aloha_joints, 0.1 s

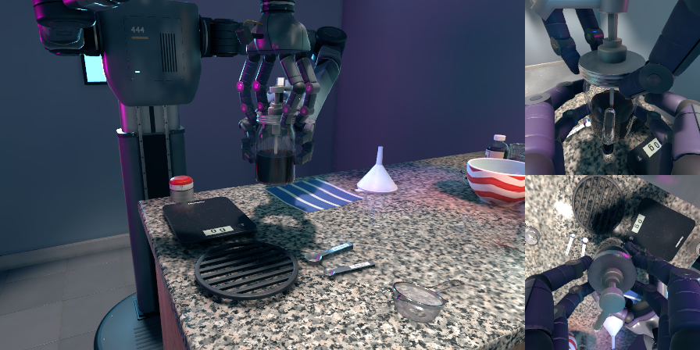R joints 96 2 -88 51 -87 96 26, 672 126 257, 1 0 -100, -92 -39 -1, 56, tips 22 -38 175, 22 37 175, -22 35 175, -22 -36 175. L joints 85 74 -117 119 -46 -21 -145, 670 124 196, 82 -50 -26, -52 -86 0, 68, tips 22 42 175, 22 -45 176, -22 -45 176, -22 43 175. Torso joints 735. Camera 1281 -185 352, -87 40 -29, 42 91 0
[1.488, 1.290, -2.039, 2.082, -0.809, -0.360, -2.528, 0.45, 0.022, 0.042, 0.175, 0.022, -0.045, 0.176, -0.022, -0.045, 0.176, -0.022, 0.043, 0.175, 1.684, 0.040, -1.528, 0.890, -1.517, 1.673, 0.451, 0.37, 0.022, -0.038, 0.175, 0.022, 0.037, 0.175, -0.022, 0.035, 0.175, -0.022, -0.036, 0.175, 0.735]

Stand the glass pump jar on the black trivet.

[1.500, 1.284, -2.062, 2.103, -0.750, -0.413, -2.578, 0.35, 0.022, 0.011, 0.167, 0.022, 0.002, 0.161, -0.022, 0.002, 0.161, -0.022, 0.000, 0.161, 1.685, 0.042, -1.528, 0.893, -1.516, 1.676, 0.485, 0.28, 0.022, -0.039, 0.175, 0.022, 0.037, 0.176, -0.022, 0.035, 0.176, -0.022, -0.036, 0.176, 0.735]
